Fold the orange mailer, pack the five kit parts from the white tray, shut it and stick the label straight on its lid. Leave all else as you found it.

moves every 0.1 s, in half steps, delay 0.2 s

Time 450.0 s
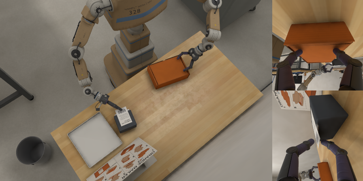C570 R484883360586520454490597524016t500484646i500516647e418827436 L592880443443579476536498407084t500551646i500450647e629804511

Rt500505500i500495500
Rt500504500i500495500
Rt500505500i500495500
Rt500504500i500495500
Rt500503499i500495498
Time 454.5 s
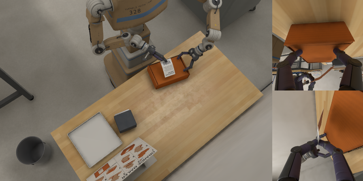C570 R560860439584527453487594532000t500495645i500506645e446851460 L592880443443578476536498407085t500552646i500450647e629804511

hold
hold
R500498500
R501498498
hold
R499498502 Lt500501500
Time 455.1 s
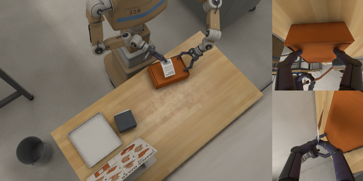C570 R560860438584527453488594532000t500495645i500506645e446851459 L592880443443579476536498407085t500552646i500450647e629804511

hold
hold
R498516499502500501500 L497482503t500489500i500511500
R501534496506502502500 L493464499t500488500
R498536499510502503500 L477466483500502503500i500512500
R496532505512500505500 L464480472496504505500t500494500i500512500
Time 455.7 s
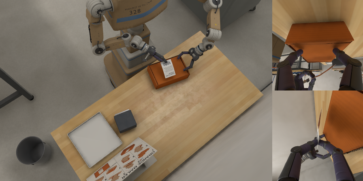C570 R560864438584528453487593533000t500495645i500506645e447851460 L592877443443579477537499407070t500544646i500457647e629802511

R495528506513500506500 L459488465496502505500t500494500i500512500
R493526508518500507500 L458490464496502505500t500489500i500512500
R495522512525500508500 L459490465495504503500t500489500i500512500
R497520510528500511500 L458490466495504503500t500488500i500513500
R496512507519498508500 L455496472t500488500i500513500
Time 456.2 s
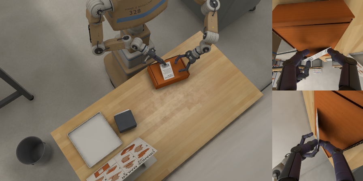C570 R559873439582540458482586548000t500495645i500506645e446851459 L582873433439576476533498406041t500531646i500473647e622801503

L453504481499500502500t500488500i500506500
R499496502500500500500 L451508484t500495500i500506500
R499496502 L455508485t500495500
L472512492t500498499i500506498
L489516498t500492497i500513495
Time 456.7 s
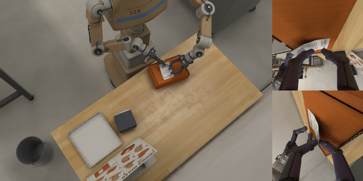C570 R559875440580546462479581555000t500495645i500506645e446850458 L569875427438574476533497406016t500518646i500485647e614803496

L496518502t500498500i500500499
L496518502t500500501i500497501
L496518502
L496518502i500496502
L496516505i500495502
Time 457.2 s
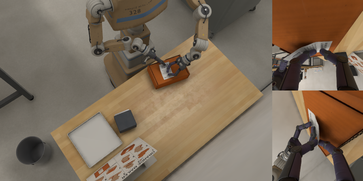C570 R559875440580546462479581555000t500495645i500506645e446850458 L568880426437574476533497406007t500513645i500490644e611805495

Lt500502501i500494503
Li500493503
Lt500503502i500493504
Rt500514493i500479489 Li500492504
Rt500505498i500492497 Lt500504502i500491504
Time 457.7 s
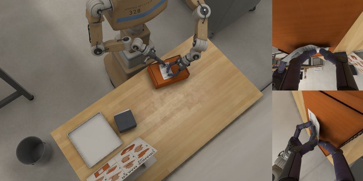C570 R559875440580546462479581555000t500495645i500506645e446850457 L567880425437574475533496406006t500512645i500490644e610806494

Rt500499500i500501500 Lt500505502i500490505
Rt500497500i500503500
Rt500495500i500505500 Lt500506502i500489505
Rt500492500i500508500 Li500488505
Ri500508500 Li500487505
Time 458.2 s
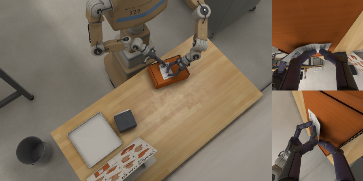C570 R559875440580546462479581554003t500491645i500510646e446850457 L567880425437574475533496406006t500513645i500490645e610806494

Ri500507500 Lt500507503i500486506
Rt500498501i500505501 Li500485506
Lt500508503i500484506
hold
Lt500509503i500483506
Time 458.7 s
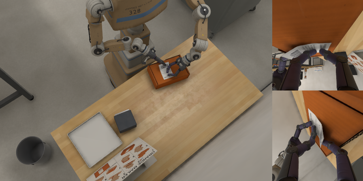C570 R559875440580546462479581554017t500484646i500518647e446850457 L568880425437574475533496406006t500512645i500490645e610806494

Ri500499500 Li500482506
Li500481506
Ri500498499 L496516507t500510503
Rt500499500 Li500480505
R498496506504500501500 Li500479505
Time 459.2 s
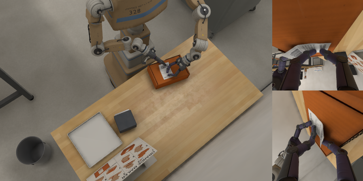C570 R559875440580546462479581554017t500484646i500518647e446850457 L568880425437574475533496406008t500514646i500489646e610805494

R495492509507500504500 Lt500509503
R495488512510500503500i500498499 Lt500509503i500479505
R494486516510500503500 Li500479506
R492486519512500505500i500496499
R493484520513498503500i500495498 Lt500502501i500491503
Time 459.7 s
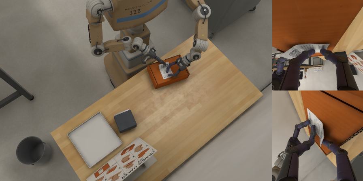C570 R558874441579551465477577559019t500483646i500519648e446850457 L567879425437573475533496406017t500517647i500483647e610805494

R495488515509498502500i500496498 Lt500493498i500507498
Lt500487495i500517494
Lt500482493i500524491
Ri500501501 Lt500480491i500528488
Lt500484493i500516492
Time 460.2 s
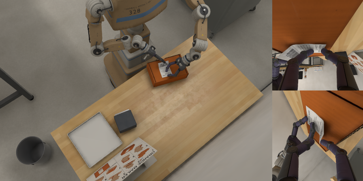C570 R557872444578554469475573564015t500483646i500515646e446850456 L567880425437573475533496406006t500514645i500491644e610806494

Lt500505503i500488506
R500496506 Lt500507504i500488506
R500496506
Lt500507503
Lt500507503i500493503
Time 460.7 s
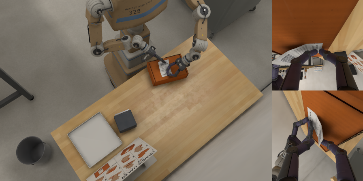C570 R557872444578554469475573564016t500483646i500516647e446850456 L567880425437573474533495406003t500512645i500492645e610806494

Lt500508503i500492503
Li500490503
L502508510t500509503i500489503
L502498510i500489504
R500498503 L499492502503504497500t500516503i500482503
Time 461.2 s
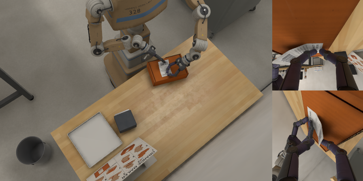C570 R557872444578554469475573564016t500483646i500516647e446850456 L567880425437574475532496405007t500513645i500489645e610806495

L491490492501514498500t500515502i500484502
L488494490500516500500t500508500i500486501
L492502493t500497498i500494499
L494512500500502500500t500493498i500504499
L499520504i500508499
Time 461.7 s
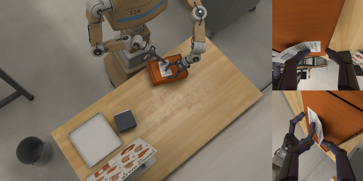C570 R557872444578554469475573564016t500483646i500516647e446850457 L566879423436574481525496403040t500528648i500471648e602803489

L500522503500500497500t500496499i500509500
L500522503t500496499i500510500
Lt500495499i500512500
Li500513500
Lt500494499i500515499
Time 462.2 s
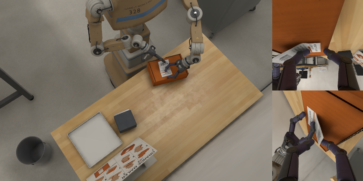C570 R558872445578554469475573564016t500483646i500516647e446850456 L566879424434573482524497403035t500524646i500472647e598803487

Li500515499
Li500515499
Li500516499
hold
R497498503 Li500516498
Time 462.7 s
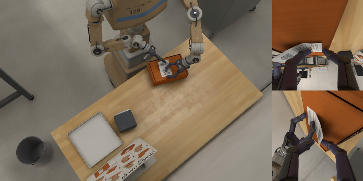C570 R558872445578554469475573564016t500483646i500516647e446850456 L565879424434573483524498403026t500519646i500476647e598803487

R498498506
R498496506 Li500516498
R498496506 Lt500501501
R498496506
R498496506 Li500516497
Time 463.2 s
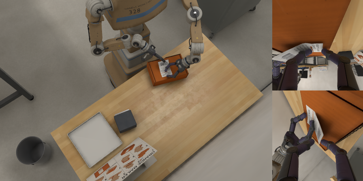C570 R557872446578554469475573564016t500483646i500516647e446850457 L565879425434573483523499403024t500519646i500478647e598803487

R498498506 Lt500502500i500517497
R499498504
R499498502 Lt500503500
Li500517497
Lt500503501
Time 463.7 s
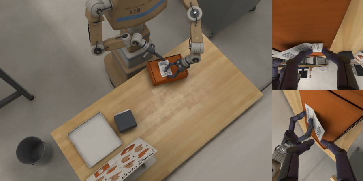C570 R557871448578554469475573564016t500483646i500516647e446850458 L565879425434573483523499403025t500520646i500479647e598803487

Li500517496
hold
L502522494
R501500496 Lt500504501
R500500494 Li500505499
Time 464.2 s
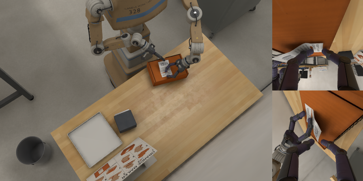C570 R557871447578554469475573564016t500483646i500516647e446850458 L565880423435573482523497403008t500516644i500491644e598803487

R500498497 Lt500509504i500499501
Lt500511505i500495502
Lt500513505i500492502
Lt500514505i500490503
Lt500516505i500487503
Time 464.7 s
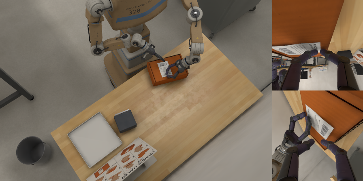C570 R557871447578554469475573564016t500483646i500516647e446850457 L565880423435573481523495403004t500514643i500493643e598803487

Lt500517506i500486504
Lt500519506i500484504
R501496508504504501500 Lt500520506i500483505
R499492520509510502500 Lt500521506i500483505
R498488524510512503500 L506502511t500536503i500469503
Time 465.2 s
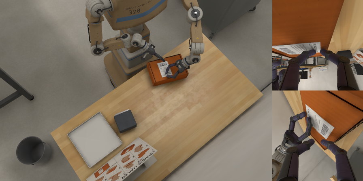C570 R557871448577555468476571566016t500483646i500516647e446850458 L565880423435573481523495403012t500515644i500486644e598803487

R498488527512512505500 L511480518t500552499i500452500
R499492520509508505500 L525474526504498498500t500555492i500447495
Rt500498500i500502500 L543476542503498497500t500514497i500470496
R505492488504502501500 L552486553504498495500t500491501i500499500
R514488456507500501500 L554490554504498495500t500480504i500513503
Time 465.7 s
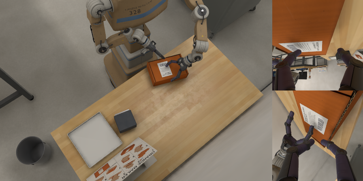C570 R556870452573560468479565572017t500483646i500516647e452852463 L572876428437575481525497403120t500571642i500435644e611802493

R515488436510500503500 L554492551504498498500i500514503
R512492434512500505500 L552494550504498498500
R509500434510500503500 L550494549505498497500i500504500
R511510435 L547496546
R515516439503498500500 L531504529501498498500
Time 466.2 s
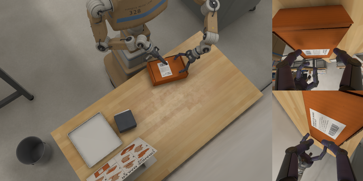C570 R561868434571565472477558578020t500481646i500518647e458854470 L588875442440578482528500404086t500551646i500449647e626801506

R515518439 L510518513501500498500
R510524448500500500500 L499524504
R506530463 L496524502
R501528480 L496516502
R500522494e500500497
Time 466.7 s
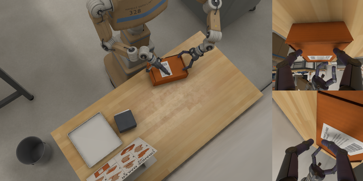C570 R564875421571565474477557579020t500481646i500518647e464852465 L591879445441579483528500404085t500551646i500449646e627802508

R498514499e500502503
R498508499
hold
Ri500505502
R497502500i500506502
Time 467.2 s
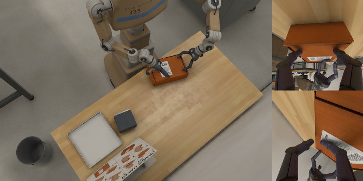C570 R565878421572565474477558579016t500481646i500514645e464852465 L591880445441579481528498404085t500551646i500449646e627803508

R493504515i500507502
R487504536i500508503 L497510503t500501500
R484504549i500510503
R483504554i500511503 Li500503500
R483504554i500512503 Lt500498501i500509501
R483504554i500512503e474506528 Lt500496501i500509501
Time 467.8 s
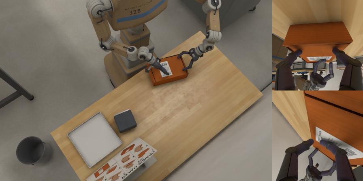C570 R562878429572564473477558578016t500481646i500514645e459853469 L591880444441578481528498404083t500550646i500449646e627803508

R483504554i500513504 Lt500497501i500507501
R483506554i500514504 Lt500498500i500503500
R503506542 Lt500499500i500501500
R531504529i500515504
R538504501i500516504 Lt500500501i500499500
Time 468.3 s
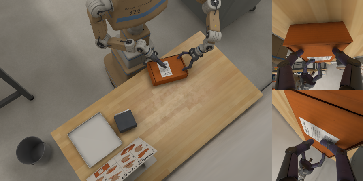C570 R559878441572564473477558578016t500482646i500514645e453854474 L591880444441578481528498404079t500549646i500453647e627803508

R526504472i500516504
R516504453i500516504e529496494 Lt500501500
R512506447
R512508447 Li500498500
R511508444i500513503
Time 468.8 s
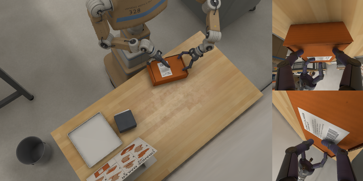C570 R567877435572564474477558579021t500482646i500519646e462853472 L591880445441578481528498404080t500550646i500453646e627803508

R511508444
R511508444
R490510457
R459510470i500512503e480506501
R440512478i500511503
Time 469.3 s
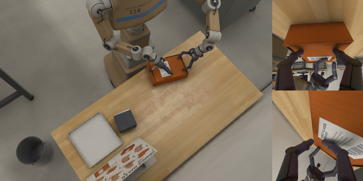C570 R571877423572564474477557579022t500482646i500520647e468851466 L591880444441578481528498404080t500549645i500453646e626803508

R438510483
R448510503
R468510531
R478510550e473510535
R480508557i500516504
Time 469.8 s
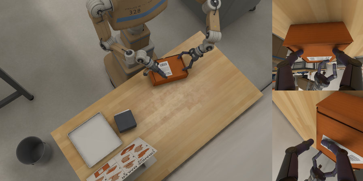C570 R559877420572564473478558579018t500482646i500516646e460853469 L591880444441578481528498404080t500549645i500452646e627803508

R482506558i500517504
R481508555i500517504
R481508555i500517504
R483508557i500518504e471502528
R486508541i500518504
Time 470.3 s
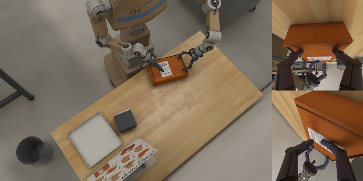C570 R554878434572564473478558578017t500482646i500515646e452855477 L591880444441578481528498404080t500549645i500452646e627803508

R493506520i500519504
hold
Ri500520504
L498508506
R496488505 L498490506
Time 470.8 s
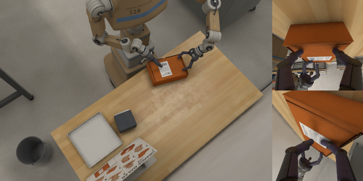C570 R553878440572564473478558578018t500482646i500516646e449855480 L591880444441578481528498404080t500549645i500452646e627803508

R496462505i500521504 L498464506
R499460504i500516502e505498473 L496456505t500501500i500498500
R499478504i500495498e486492433 L496476505
Ri500485497e477482407
Ri500484497e480474401
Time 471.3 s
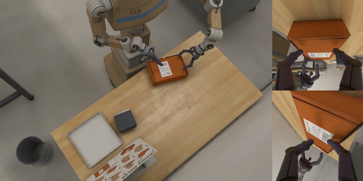C570 R552872440571565473477558578034t500482646i500532649e448854473 L591874445441579483528500404084t500551646i500450646e629800509

Re487468405
Re493462410
Re499454412
Re505450417
Re512446421
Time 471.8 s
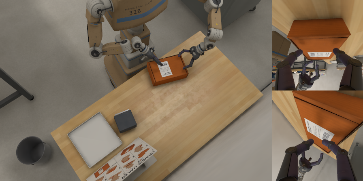C570 R552872440571565473477558578021t500482646i500519647e445845447 L591874445441579483528500404084t500551646i500450646e629800509

Re517442425
Re523436430
R499500502e528434437
R497500500e533432444
Re539428449
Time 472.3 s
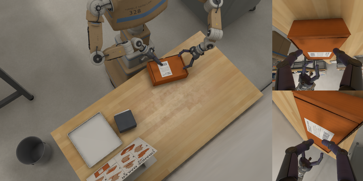C570 R553872440572564473478558578021t500482646i500519647e450829428 L591874445441579483528500404084t500551646i500450646e629800509

Re545426457
R481492497t500490500i500509500e523430464 L512490510t500488500i500511500
R451478490t500480500i500519500e471448475 L542474525t500494500i500508500
R426464481e429458481 L565460538t500497500i500503500
R415460480e410462488 L573458544t500495500i500505500
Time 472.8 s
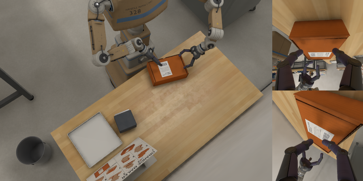C570 R548870439572565473477558578036t500473647i500525647e454811417 L596872447441579483528500404070t500543646i500456647e631798511

R412462477e402462498 L576460544t500499500i500509499
R412462477e397458506 L577460542t500489500i500523497
R423466479 L568464540t500498500i500502500e511458512
R441472486 L552470532t500498500e506460505
R455478491 L539476523e501468498
